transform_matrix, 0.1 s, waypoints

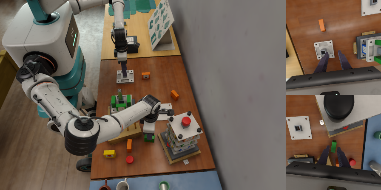R 453 -311 77, 0 0 -100, -21 -98 0, 33. L 344 98 116, 0 -1 -100, -2 -100 1, 41. Base. Camera 391 -721 931, 5 61 -79, 100 -9 -1
right matrix: 0.977 -0.215 0.003 0.453 -0.215 -0.977 0.003 -0.311 0.002 -0.003 -1.000 0.077; gripper: 0.033
left matrix: 1.000 -0.021 0.004 0.344 -0.021 -1.000 -0.009 0.098 0.004 0.009 -1.000 0.116; gripper: 0.041
base: 0.000 0.000 0.000

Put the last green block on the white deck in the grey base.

right matrix: 0.977 -0.214 0.003 0.452 -0.214 -0.977 0.002 -0.312 0.003 -0.003 -1.000 0.077
left matrix: 1.000 -0.014 -0.001 0.340 -0.014 -1.000 -0.003 0.150 -0.001 0.003 -1.000 0.087
